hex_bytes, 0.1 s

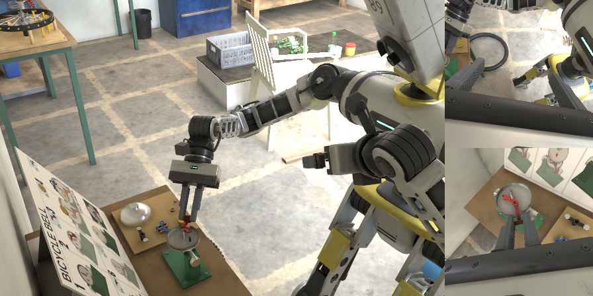R -87 669 726, -17 64 -75, -98 0 22, 15. L 204 453 637, -14 60 79, 98 0 18, 110. Camera 1621, -1 56 83, 100 1 0

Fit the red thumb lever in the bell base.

800800800800800800E5E800800800800800800000
